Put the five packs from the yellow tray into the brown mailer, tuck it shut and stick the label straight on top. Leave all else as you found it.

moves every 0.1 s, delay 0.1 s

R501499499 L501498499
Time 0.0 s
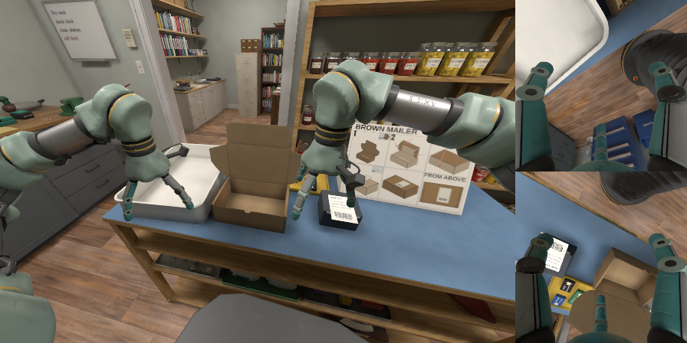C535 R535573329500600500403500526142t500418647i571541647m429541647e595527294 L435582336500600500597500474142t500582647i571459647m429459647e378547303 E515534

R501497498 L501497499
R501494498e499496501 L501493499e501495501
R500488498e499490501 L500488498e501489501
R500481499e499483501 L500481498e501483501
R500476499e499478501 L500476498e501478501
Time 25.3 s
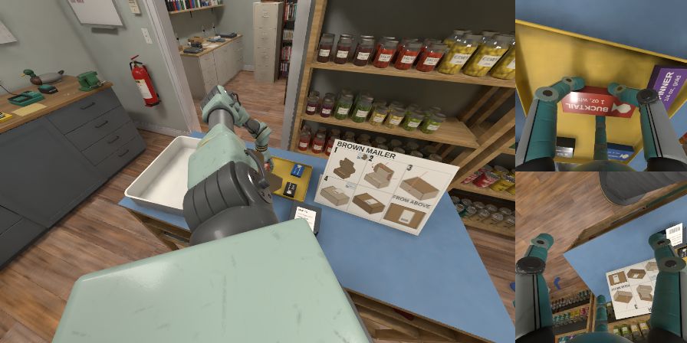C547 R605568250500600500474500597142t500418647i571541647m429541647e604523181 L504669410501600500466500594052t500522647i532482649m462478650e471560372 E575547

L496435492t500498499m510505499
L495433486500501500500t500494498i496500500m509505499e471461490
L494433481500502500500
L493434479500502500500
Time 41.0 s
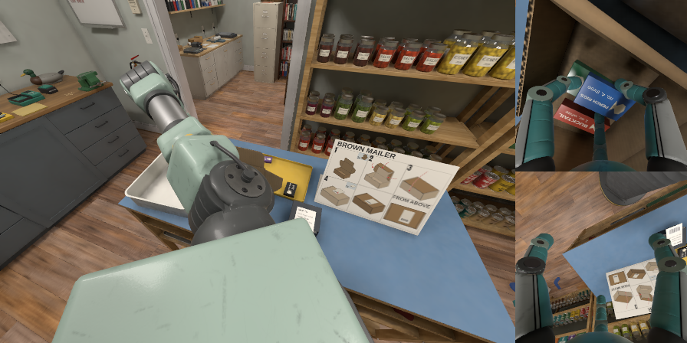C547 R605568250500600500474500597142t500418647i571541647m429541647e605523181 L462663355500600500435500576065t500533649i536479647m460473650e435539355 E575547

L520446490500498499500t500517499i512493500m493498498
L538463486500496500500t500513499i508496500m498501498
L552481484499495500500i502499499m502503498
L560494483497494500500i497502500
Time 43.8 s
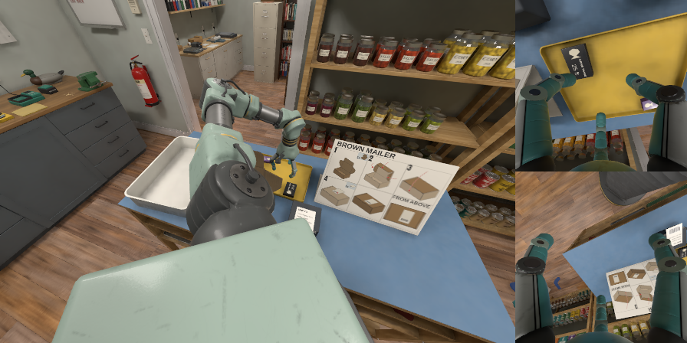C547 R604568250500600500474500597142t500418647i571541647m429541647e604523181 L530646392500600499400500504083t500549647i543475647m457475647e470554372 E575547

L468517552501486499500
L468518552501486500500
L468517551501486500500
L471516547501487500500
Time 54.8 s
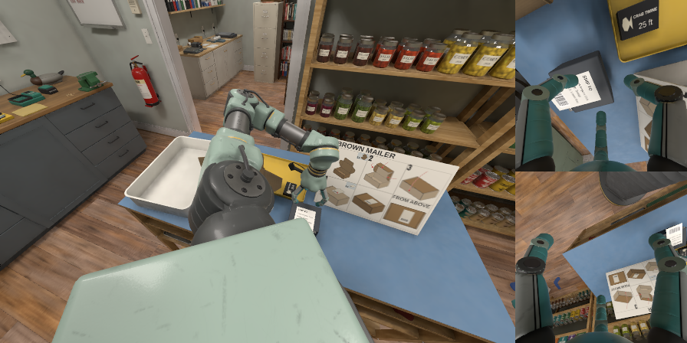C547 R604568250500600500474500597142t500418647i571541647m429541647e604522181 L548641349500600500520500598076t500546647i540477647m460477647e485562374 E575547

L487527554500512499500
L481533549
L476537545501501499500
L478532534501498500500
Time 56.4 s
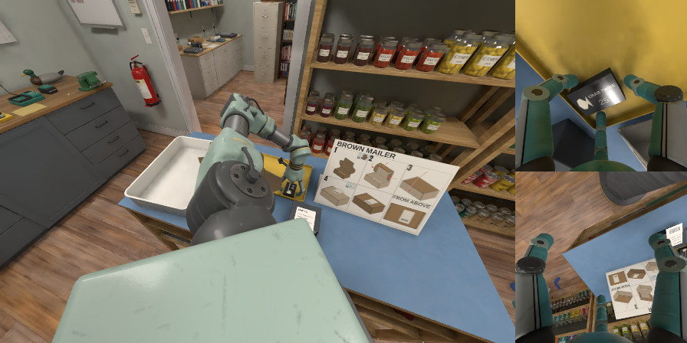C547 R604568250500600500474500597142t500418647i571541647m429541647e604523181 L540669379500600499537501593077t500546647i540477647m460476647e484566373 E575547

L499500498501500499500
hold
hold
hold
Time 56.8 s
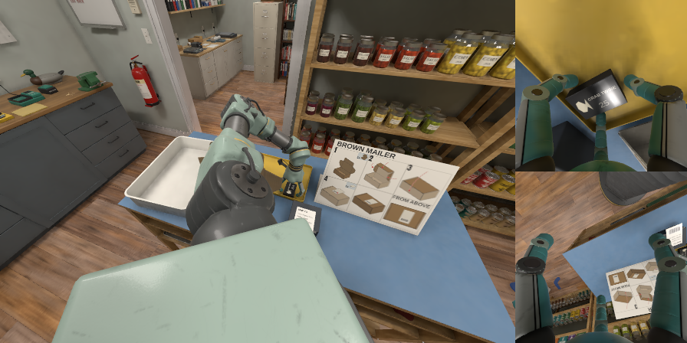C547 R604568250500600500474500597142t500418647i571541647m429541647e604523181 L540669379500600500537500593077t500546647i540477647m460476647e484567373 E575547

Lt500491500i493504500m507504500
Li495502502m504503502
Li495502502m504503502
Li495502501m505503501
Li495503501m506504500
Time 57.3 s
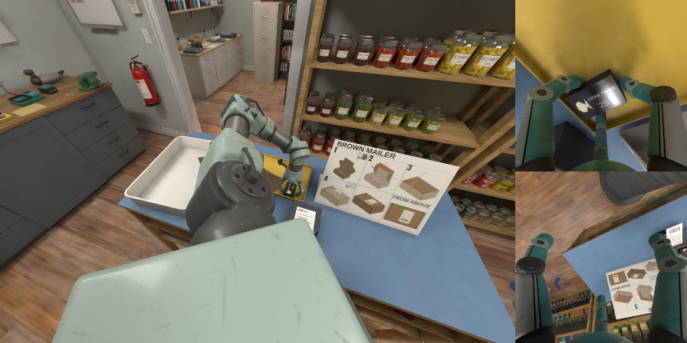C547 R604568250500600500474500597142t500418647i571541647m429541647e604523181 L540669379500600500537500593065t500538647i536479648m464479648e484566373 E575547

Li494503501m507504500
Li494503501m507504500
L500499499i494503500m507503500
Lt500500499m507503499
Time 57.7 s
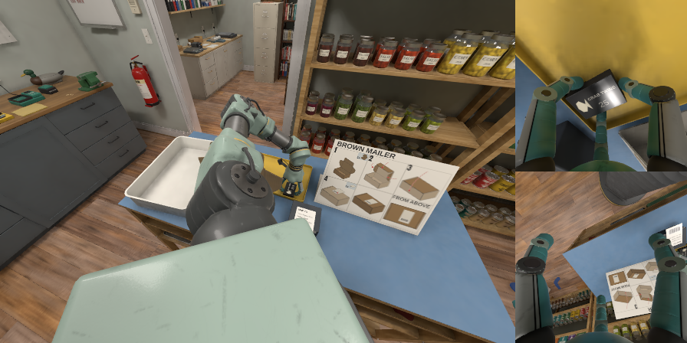C547 R604568250500600500474500597142t500418647i571541647m429541647e604523181 L540669379500600500537500593059t500538647i533481649m468482649e484566373 E575547

hold
Lt500499498m506502499
Li494503499
Lt500498499m506501499
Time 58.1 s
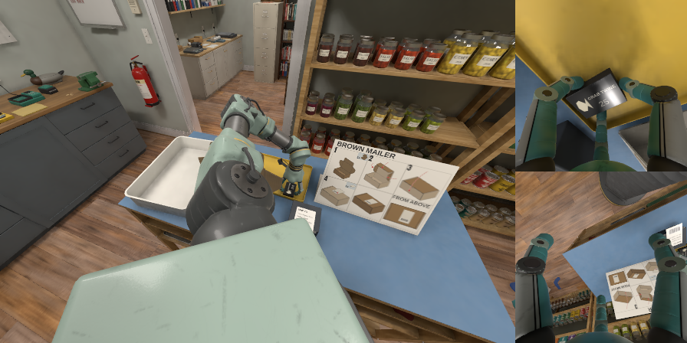C547 R604568250500600500474500597142t500418647i571541647m429541647e604523181 L540669379500600500537500593058t500538646i533481649m469483649e484566373 E575547

Rt500504500i497498500m503498500 L500496499
Rt500512500i490494500m510494500 L500479499
Ri490494500m510494500 L501459498
Rt500510499i491495499m509495499 L504445489t500499502
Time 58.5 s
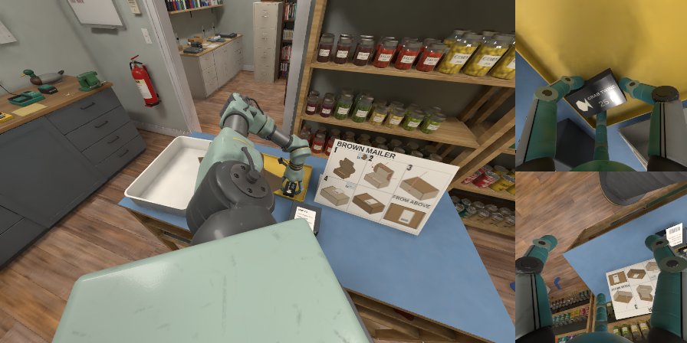C547 R604568250500600500474500597132t500426647i564537647m436537647e604523181 L540666379500600500537500593058t500538645i533482649m469483649e483566373 E575547

Rt500507499i491495499m509495499 L508445478t500498503
Rt500506500i490495500m510495500 L513453463500499500500t500496503i494503500
Rt500505500i489494500m511494500 L516462454500498501500
Rt500506500i489494500m511494500 L513472445499497501500t500497500
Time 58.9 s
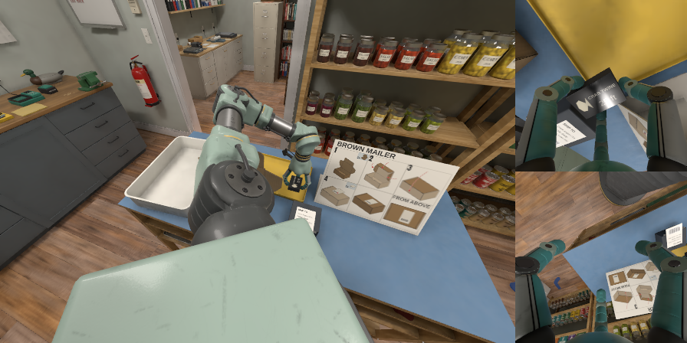C547 R604568250500600500474500597109t500435646i553531647m447531647e604523181 L543648371501600500536499593058t500537649i534482650m469483649e478559373 E575547

Rt500507500i490494500m510494500 L507479440499497500500t500498497
Rt500508500i490494500m510494500 L496487437500496500500
Rt500509500i490494500m510494500 L488492436500495500500
Rt500509500i490494500m510494500 L480496438499495501500
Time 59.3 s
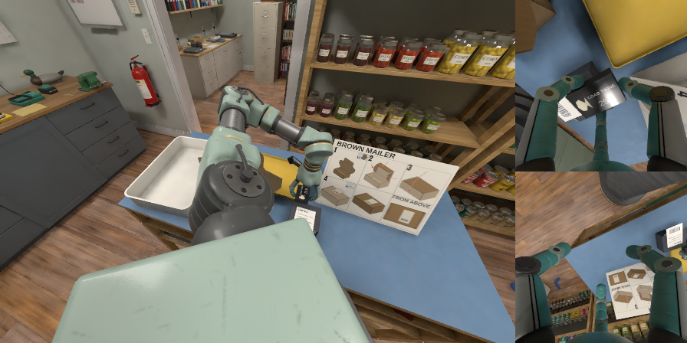C547 R604568250500600500474500597085t500444646i541524647m459524647e604523181 L545641350500600501532499595058t500537647i534482650m470482649e481560374 E575547

Rt500509500i490494500m510494500 L472499443498495501500
Rt500511500i490494500m510494500 L461501455494496505500
Rt500512500i490494500m510494500 L450503470490497508500
Rt500512500i490494500m510494500 L442502488487499509500
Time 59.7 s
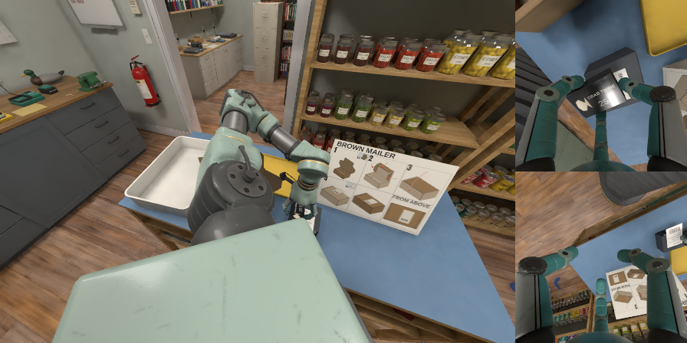C547 R604568250500600500474500597059t500456646i529517647m471517647e604523181 L534641331497600497526504596058t500537646i534482650m470482649e483562374 E575547

Rt500512500i490494500m510494500 L438502501487500506500
Rt500512500i495497500m505497500 L437501511489501501500e438463488
Rt500512500i495497500m505497500 L437501517493501497500e434459481
Ri499499500m501499500 L439501521498501494500e436459475
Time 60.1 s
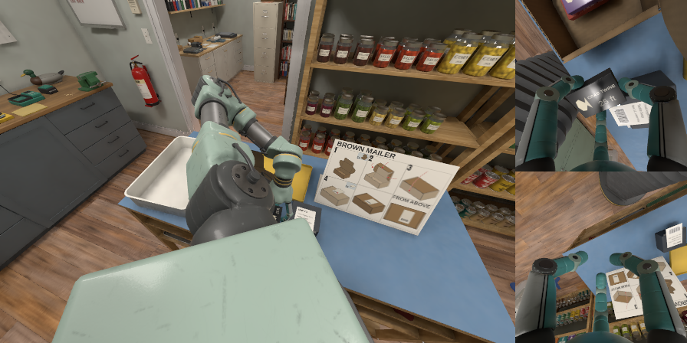C547 R604568250500600500474500597034t500471647i520512647m480512647e604522181 L512642331491598482526519595058t500537646i534482650m470482649e466553371 E575547

Rt500506498i489493496m511493496 L439501523503501493500
Rt500502500i499499500m501499500 L440501524507502494500
Rt500506498i492496497m508496497 L441501525510502495500
Rt500514495i486492492m514492492 L442501525512503497500
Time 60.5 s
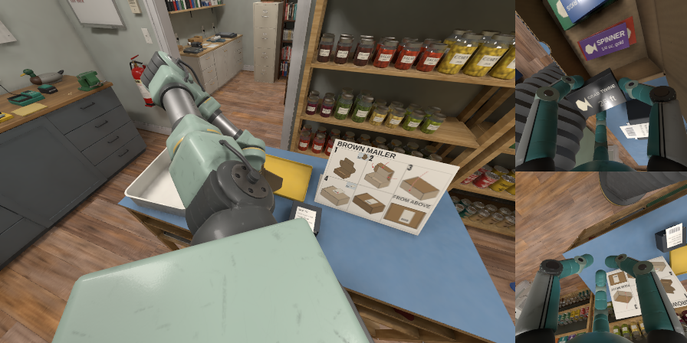C547 R605568250500600500474500597020t500478646i514508645m486508645e604522181 L492643340499599486529514595058t500537646i534482650m470482649e444538362 E575547

Rt500501500i500501500m500501500 L441502525512502499500
Rt500497502i507504503m493504503 L443506525509502500500
L447512524506502501500
Rt500497502 L463527519
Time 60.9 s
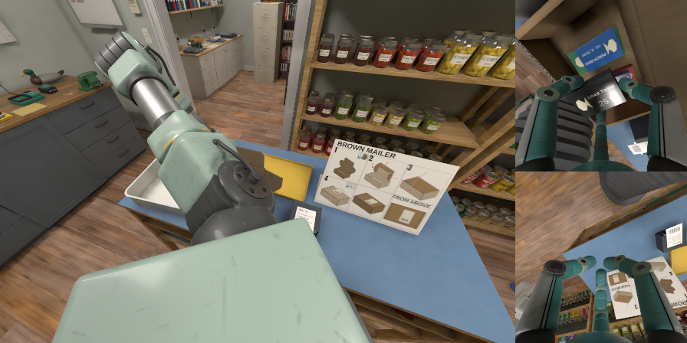C547 R605568250500600500474500597017t500482645i513508645m487508645e605522181 L471645350501600498532501595058t500537646i534482650m470482649e433528351 E575547

L479539512
L494541505
L498531502
L500516499
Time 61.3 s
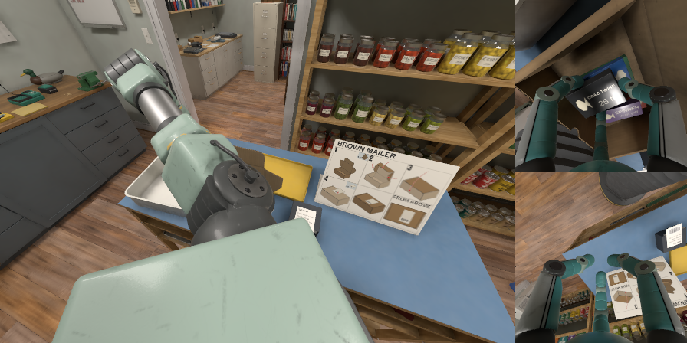C547 R605568250500600500474500597023t500480647i517510646m483510646e605522181 L464658355500600500533500594058t500537646i534482650m470482649e432534352 E575547

L499505498
hold
hold
hold
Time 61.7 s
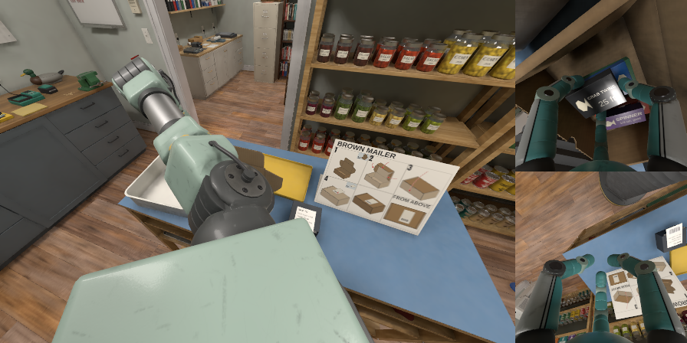C547 R605568250500600500474500597024t500480647i517510646m483510646e604522181 L464661355500600500533500594058t500537646i534482650m470482649e433539354 E575547

hold
hold
R499498498
R498498497
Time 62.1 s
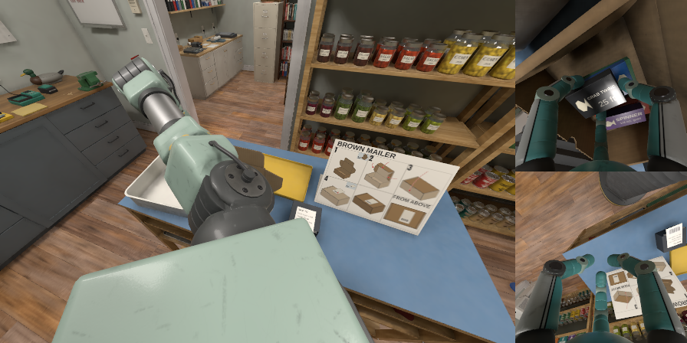C547 R605568250500600500474500597024t500480647i517510646m483510646e604522181 L464661355500600500533500595058t500537646i534482650m470482649e433539354 E575547

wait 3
L500500499t500501500i495502499m504501499
Lt500501500i498501500m501500500
Li501500500m499500500
L499495499t500502500i502499500m498499500
L498475498t500503500i503498500m497498500
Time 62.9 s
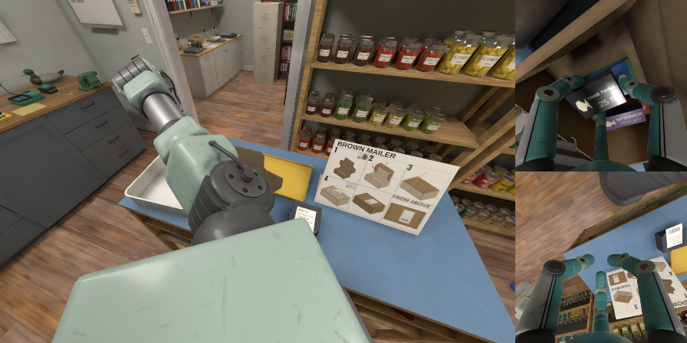C547 R605568250500600500474500597024t500480647i517510646m483510646e604522181 L464661355500600500533500595059t500538646i534483650m469482649e433539354 E575547

L496453496500502500500t500505500i504497499m496497499
L488439494500506500500t500510500i510493497m490494498
L479438493500512499500t500507500i506495497m492495498
L471441494500518499500t500503500i502497497m495497498
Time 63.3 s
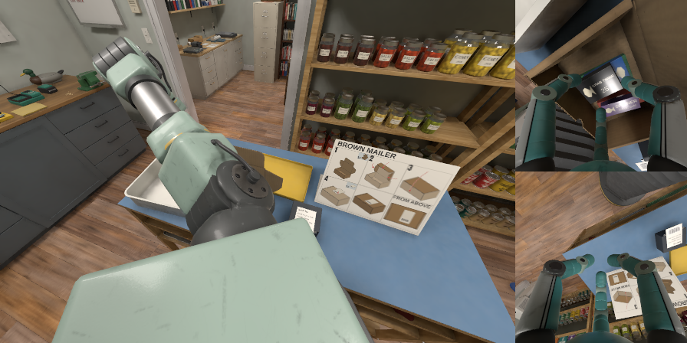C547 R605568250500600500474500597024t500480647i517510646m483510646e604522180 L462648354500600500535500594070t500544646i539479649m464479648e431526349 E575547

L469444496500521499500t500498500
L474454497500520500500t500498500i498500499m501500499e549439495
L481465499501515500500m501501500e559456507
L486474497501512500500e565472517
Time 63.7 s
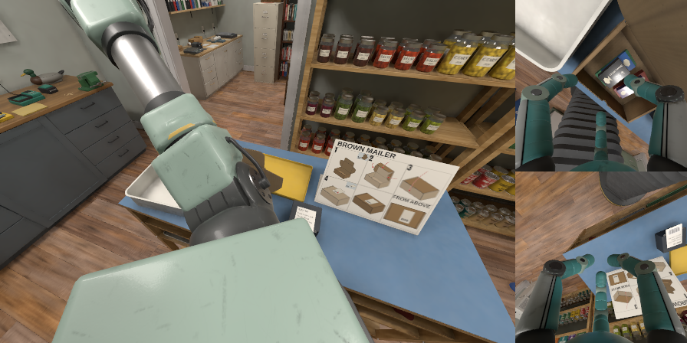C547 R605568250500600500474500597024t500480647i517510646m483510646e605522181 L453629353500600500555500583077t500546646i541477647m460477646e442501342 E575547

L488476495500510500500i499501500e564481519
L488477493499510500500e552486513
L491480493499508499500e532490505
Le516495502
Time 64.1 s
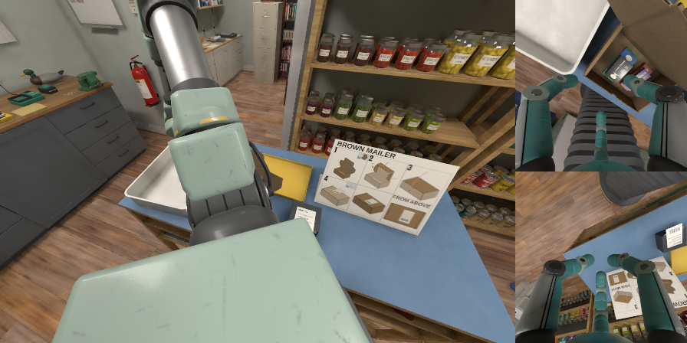C547 R605568250500600500474500597024t500480647i517510646m483510646e604522181 L448620352499600500567500575076t500546646i540477646m460477646e462492347 E575547

hold
L498499498
hold
L499499499
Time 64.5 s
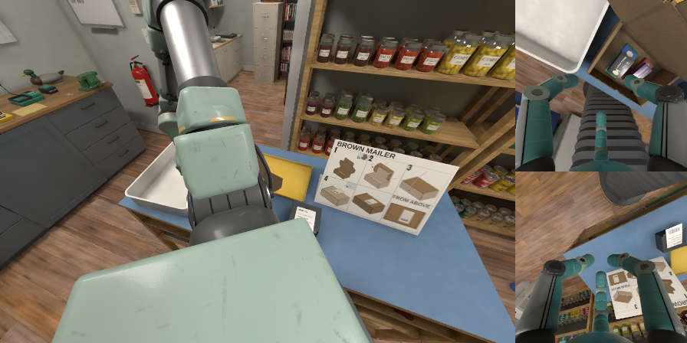C547 R604568250500600500474500597024t500480647i517510646m483510646e604523181 L447617351500600500570500572075t500546646i540477647m460477646e466491347 E575547

B499501503
B494504511
B487508523
B480513535
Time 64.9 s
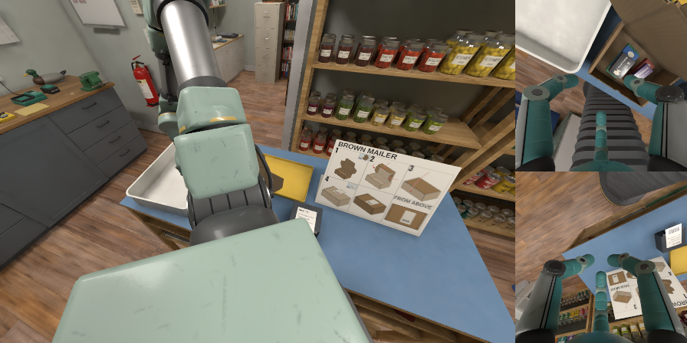C547 R604568250499600500474500597024t500480647i517510646m483510646e603523181 L446617351500600500569500572075t500546646i540477647m460477646e465491348 E575547

B474517547
B468520557
B463523566
B459525573
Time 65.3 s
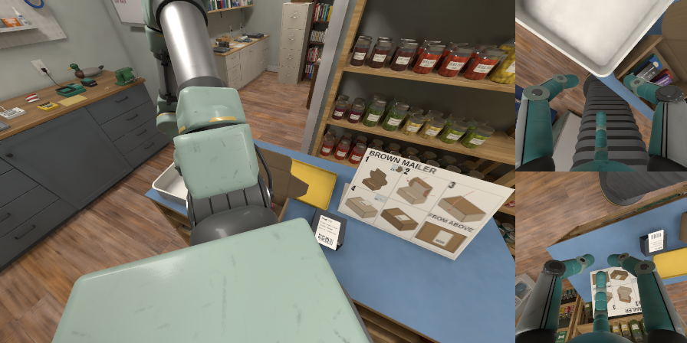C547 R603568250500600500474500596024t500480647i517510646m483510646e603522181 L445617351500600500569500572075t500546646i540477647m460477646e464491348 E575547

B456526578
B454527582
B454527583
B454527582
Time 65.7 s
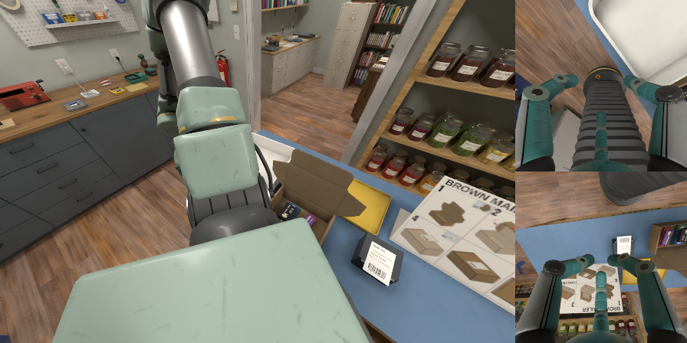C547 R604568250500600500474500597024t500480647i517510646m483510646e604522180 L446617350500600499569500572075t500546646i540477647m460477646e465491347 E575547

B455526579
B458525574
B463523567
B468521559
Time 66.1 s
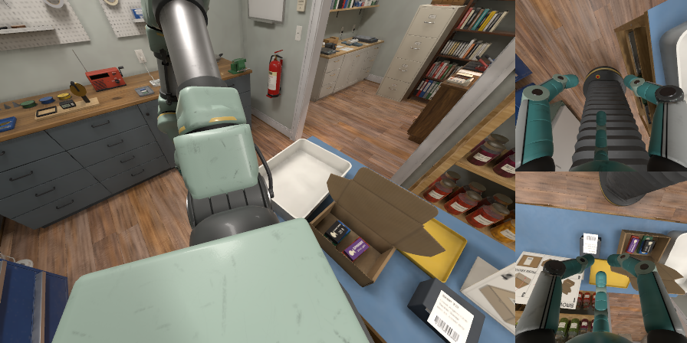C547 R605568250500600500474500597024t500480647i517510646m483510646e605522180 L447617350501600499569500572075t500546646i540477647m460477646e466491346 E575547

B473517549
B479513538
B486509526
B493505513
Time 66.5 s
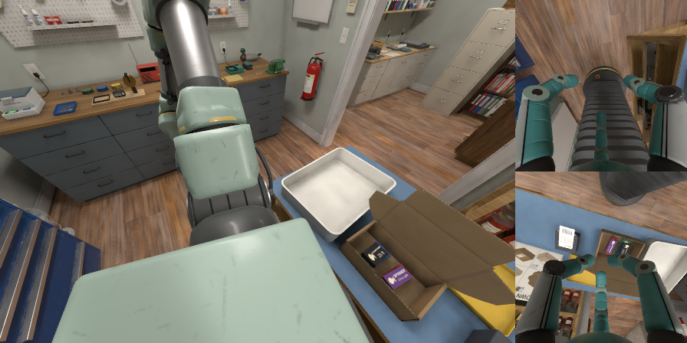C547 R605568249500600500474500597024t500480647i517510646m483510646e606523179 L447617350501600499569500572075t500546646i540477647m460477646e467491346 E575547

hold
hold
R501499499
hold
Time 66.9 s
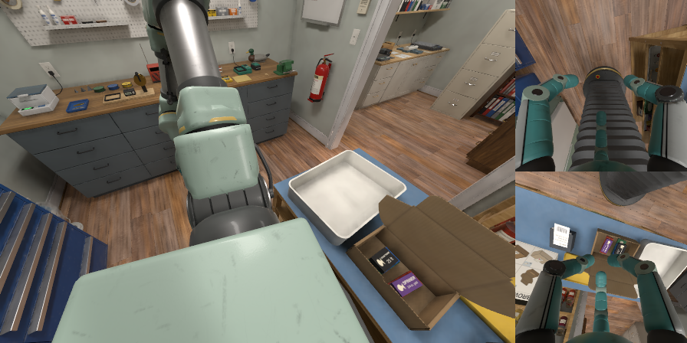C547 R605568250500600500474500597024t500480647i517510646m483510646e605523180 L447617351500600500569500572075t500546646i540477647m460477646e466491347 E575547

hold
hold
hold
hold
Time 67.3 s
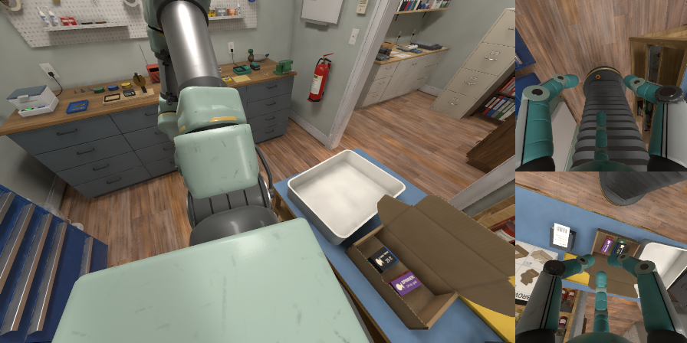C547 R604568250500600500474500597024t500480647i517510646m483510646e604522181 L446617351500600499569500572075t500546646i540477647m460477646e466491347 E575547

hold
R500499498 E496500
E479500
E450500
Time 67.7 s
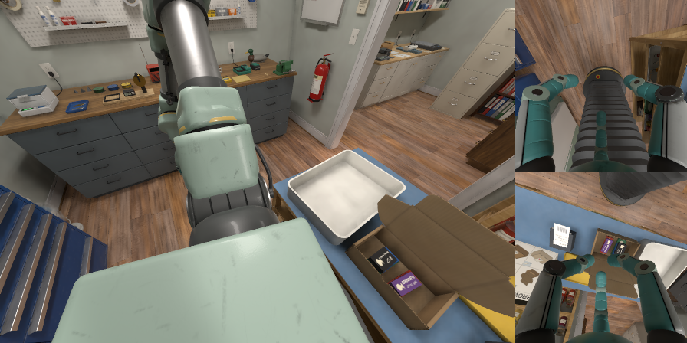C547 R605568250500600500474500596024t500480647i517510646m483510646e604522181 L446617351500600500569500572075t500546646i540477647m460477646e466491347 E574547

E416500
E384500
L499499498 E361500
E351500
